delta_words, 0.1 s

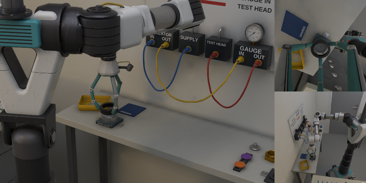R -107 776 1625, 0 100 0, -55 0 -83, 63, tips 0 -36 198, 33 20 199, -34 20 199. Base. Camera 841, 0 40 92, 100 0 0

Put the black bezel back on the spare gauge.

R right 1 down 4 away 1 close 15t500534491i451472480m549472480 B500500500
